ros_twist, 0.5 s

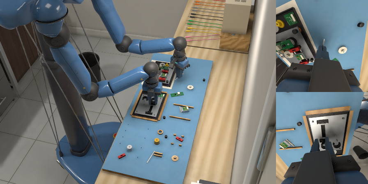R 423 -17 71, 1 1 -100, -100 -9 -1, 23. L 509 225 62, 0 0 -100, 88 -47 0, 3. Base. Camera 821 -1246 1400, -26 67 -70, 95 30 -7

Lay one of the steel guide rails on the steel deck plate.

right_twist: {linear: {x: 0.138, y: -0.209, z: 0.015}, angular: {x: 0.00, y: 0.00, z: 0.82}}
right_gripper: {position: 0.023}
left_twist: {linear: {x: -0.088, y: -0.218, z: 0.045}, angular: {x: 0.00, y: -0.01, z: 0.40}}
left_gripper: {position: 0.000}
cmd_vel: {linear: {x: 0.000, y: 0.000}, angular: {z: 0.000}}
